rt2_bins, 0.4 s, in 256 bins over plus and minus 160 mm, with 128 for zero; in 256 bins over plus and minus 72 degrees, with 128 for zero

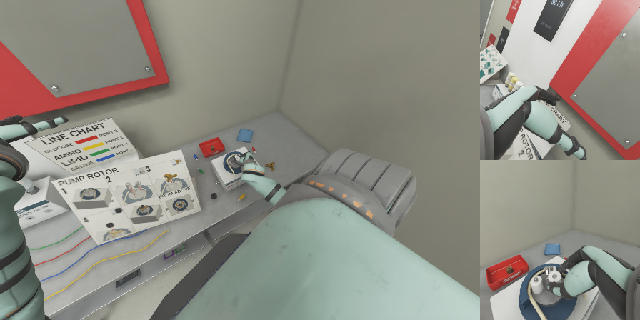R 375 -374 144, 71 12 -69, 16 -99 0, 8, tips 13 25 104, 13 53 105, 6 38 53. L 508 46 522, 62 -75 -22, -76 -65 8, 81, tips 13 10 103, 18 -89 104, 3 -89 105. Base. Head -45 52. Camera 45 -54 724, 44 -44 -79, -71 -71 0

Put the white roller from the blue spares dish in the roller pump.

0 127 128 121 128 128 128 255 128 128 128 128 128 128 128 128 128 128 128 128 128 128 128 0 128 128 128 128 128 128 128 128 128 128 128 128 128 128
